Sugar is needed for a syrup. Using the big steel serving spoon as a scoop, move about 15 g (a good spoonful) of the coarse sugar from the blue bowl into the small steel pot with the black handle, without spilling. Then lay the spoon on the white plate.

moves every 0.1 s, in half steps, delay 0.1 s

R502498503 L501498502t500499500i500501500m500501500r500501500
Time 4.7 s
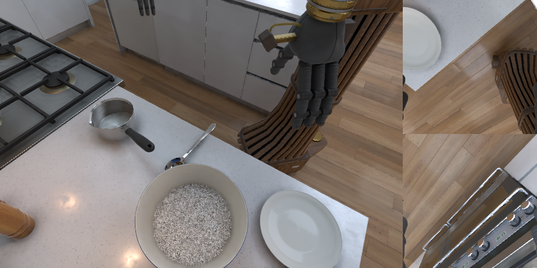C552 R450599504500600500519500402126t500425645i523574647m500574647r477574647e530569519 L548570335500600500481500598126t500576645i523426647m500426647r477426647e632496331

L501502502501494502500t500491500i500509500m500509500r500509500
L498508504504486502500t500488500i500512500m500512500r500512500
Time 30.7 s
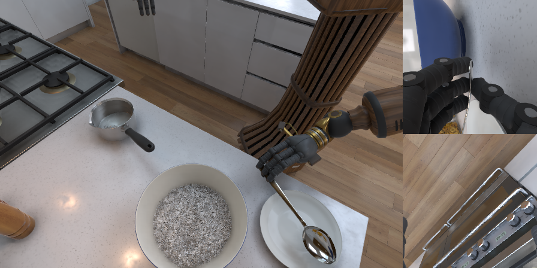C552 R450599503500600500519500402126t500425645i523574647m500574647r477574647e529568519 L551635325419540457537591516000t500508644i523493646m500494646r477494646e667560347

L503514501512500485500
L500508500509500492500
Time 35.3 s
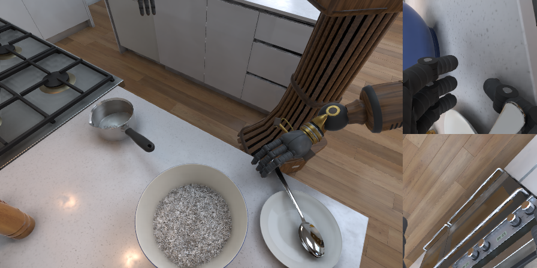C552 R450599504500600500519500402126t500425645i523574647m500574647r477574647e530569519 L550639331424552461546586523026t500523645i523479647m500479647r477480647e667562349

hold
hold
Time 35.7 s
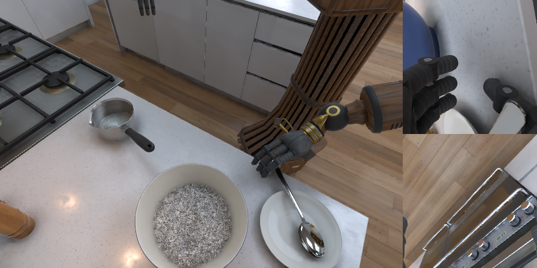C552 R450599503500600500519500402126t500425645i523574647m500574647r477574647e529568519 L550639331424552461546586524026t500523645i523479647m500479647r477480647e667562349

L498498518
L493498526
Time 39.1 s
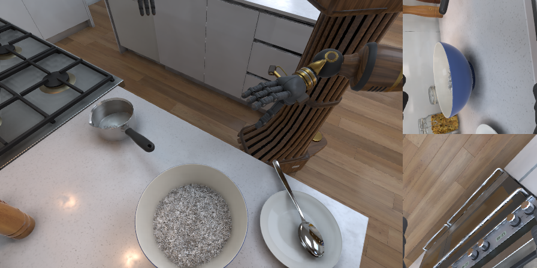C552 R450599504500600500519500402126t500425645i523574647m500574647r477574647e530569519 L544612360419543460537590521126t500576645i523426646m500427647r477426647e672571358

hold
hold
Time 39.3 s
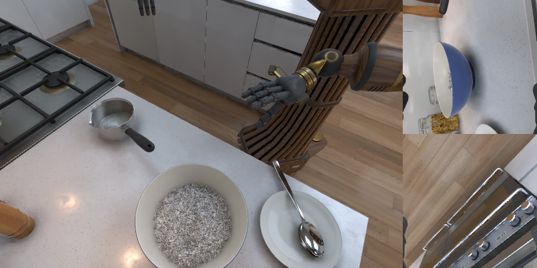C552 R450599504500600500519500402126t500425645i523574647m500574647r477574647e530569519 L544612360419543460537590521126t500576645i523426646m500427647r477426647e672571358

hold
hold
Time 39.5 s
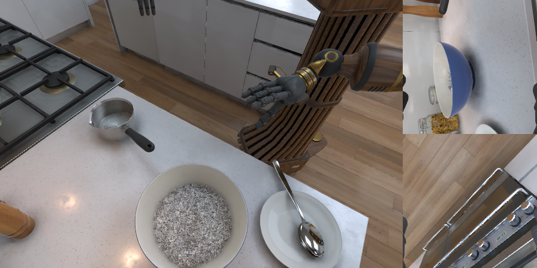C552 R450599504500600500519500402126t500425645i523574647m500574647r477574647e530569519 L544612360419543460537590521126t500576645i523426646m500427647r477426647e672571358

hold
hold
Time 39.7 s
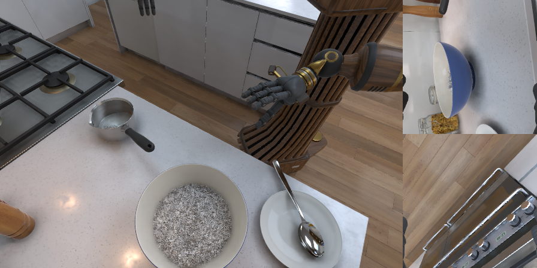C552 R450599504500600500519500402126t500425645i523574647m500574647r477574647e530569519 L544612360419543460537590521126t500576645i523426646m500427647r477426647e672571358

done
